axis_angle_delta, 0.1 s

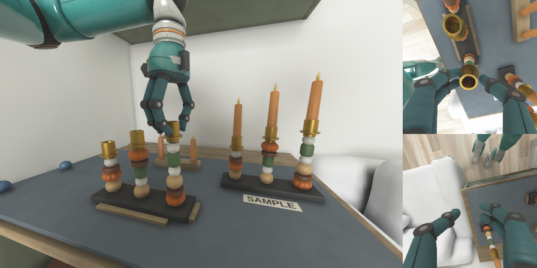R 391 -70 294, 1 -1 -100, -36 93 -1, 34, tips 0 -26 146, 12 25 147, -12 25 147. L 323 307 212, 0 0 -100, 98 19 0, 33, tips 0 26 146, 12 -24 146, -12 -25 147. Base. Head 46 11. Camera 170 67 247, 68 70 -19, 72 -70 0

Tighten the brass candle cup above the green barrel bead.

right position: 0.0 0.0 0.0; gripper: 3.4; thumb: 0.0 0.1 0.0; index: 0.0 0.0 0.0; middle: 0.0 0.0 0.0
left position: 0.0 0.1 0.0; rotation: 0.00 0.00 1.00 26.2; gripper: 3.3; thumb: 0.0 0.0 0.0; index: 0.0 0.0 -0.1; middle: 0.0 0.0 0.0
